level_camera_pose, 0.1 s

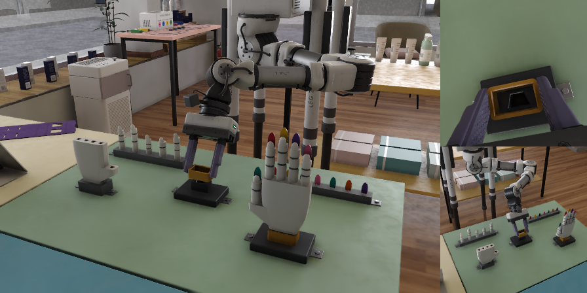R -45 392 818, -22 82 -52, -91 1 40, 51. Base. Camera 459, 0 38 92, 100 1 0
R489598454478582448409501540051 B500500500

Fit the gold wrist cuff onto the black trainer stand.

R489602455478582448409501540041
